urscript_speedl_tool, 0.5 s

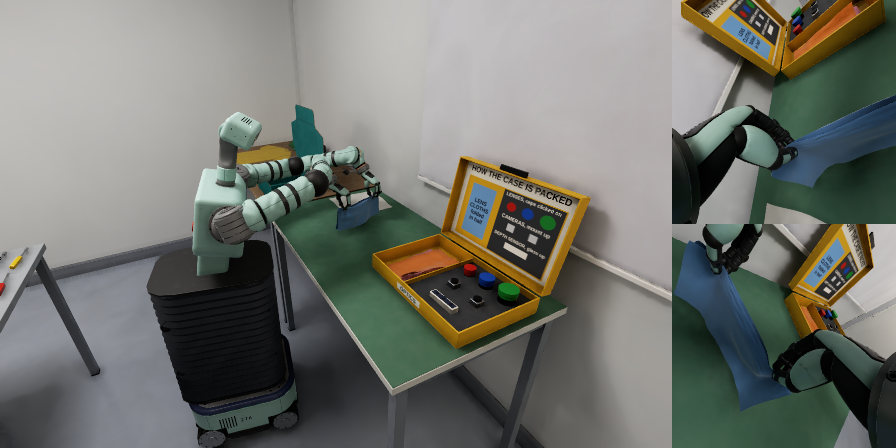R 6 630 1365, 0 100 0, 86 0 -51, 0, tips 13 37 102, 18 48 105, 4 47 104. L 138 628 1471, 1 100 1, -86 0 52, 1, tips 14 -34 103, 18 -47 105, 4 -48 104. Base. Camera 1556, -2 46 89, 100 4 0

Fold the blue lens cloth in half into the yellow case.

speedl(in_tool([0.000, -0.001, -0.001, 0.00, 0.00, 0.00]), a=5) # right
rq_move(255) # right
set_thumb([0.000, 0.000, 0.000]) # right
set_index([0.000, 0.000, 0.000]) # right
set_middle([0.000, 0.000, 0.000]) # right
speedl(in_tool([0.000, 0.001, 0.000, 0.00, 0.00, 0.00]), a=5) # left
rq_move(255) # left
set_thumb([0.000, 0.000, 0.000]) # left
set_index([0.000, 0.000, 0.000]) # left
set_middle([0.000, 0.000, 0.000]) # left
set_base([0.001, -0.001, -0.002])
